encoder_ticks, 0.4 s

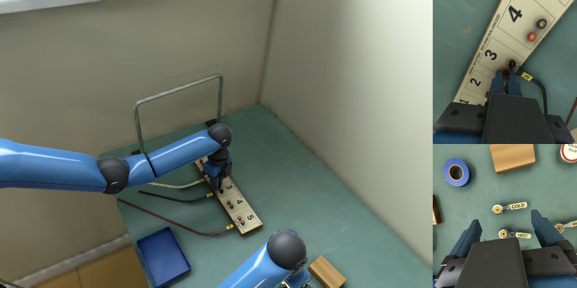R joints 8 23 102 0 -108 -2, 596 -288 94, 29 -4 -96, -10 -100 1, 94. L joints -12 46 52 0 -98 -68, 676 90 37, 0 0 -100, -98 -18 0, 11. Torso joints 609. Camera 210 -399 888, 49 52 -70, 76 -64 5
2140,2308,3214,2050,817,2020,94,1913,2576,2641,2049,930,1277,11,609

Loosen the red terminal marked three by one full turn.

2139,2309,3212,2050,818,2021,94,1906,2561,2668,2046,917,1735,26,609
